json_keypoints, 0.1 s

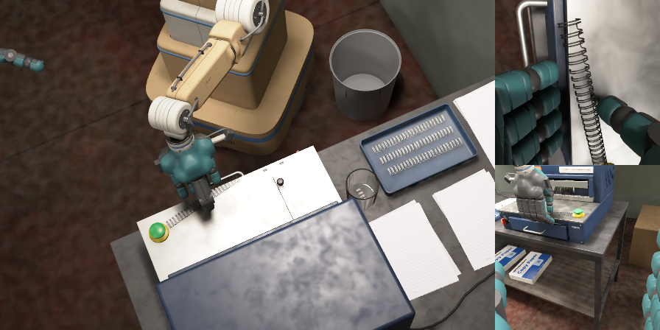R 680 -197 1028, 33 92 -21, 93 -35 -7, 156, tips 0 -96 181, 43 93 184, 14 93 184, -14 93 184, -43 93 184. L 720 312 905, 22 22 -95, 67 67 31, 39, tips 0 35 180, 43 -30 184, 14 -30 184, -14 -30 184, -43 -30 184. Camera 1274 832 2677, -34 -23 -91, -37 92 -10
{"right": {"points": [640.2, -307.2, 1053.2, 597.9, -165.8, 1033.9, 762.4, -228.2, 1021.5], "thumb": [0.0, -95.8, 180.6], "index": [42.7, 92.9, 183.7], "middle": [14.2, 92.9, 183.7], "ring": [-14.2, 92.9, 183.7], "little": [-42.7, 92.9, 183.7]}, "left": {"points": [693.5, 285.6, 1019.3, 739.9, 331.9, 914.5, 700.3, 292.1, 896.0], "thumb": [0.0, 35.3, 180.5], "index": [42.7, -29.6, 183.6], "middle": [14.2, -29.6, 183.6], "ring": [-14.2, -29.6, 183.6], "little": [-42.7, -29.6, 183.6]}}

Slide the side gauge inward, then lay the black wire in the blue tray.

{"right": {"points": [639.0, -307.5, 1054.0, 596.7, -166.1, 1034.5, 761.2, -228.5, 1022.2]}, "left": {"points": [683.7, 274.9, 1014.9, 729.4, 321.5, 912.5, 705.2, 297.3, 897.5], "thumb": [0.0, 23.3, 180.5], "index": [42.7, -17.6, 183.6], "middle": [14.2, -17.6, 183.6], "ring": [-14.2, -17.6, 183.6], "little": [-42.7, -17.6, 183.6]}}
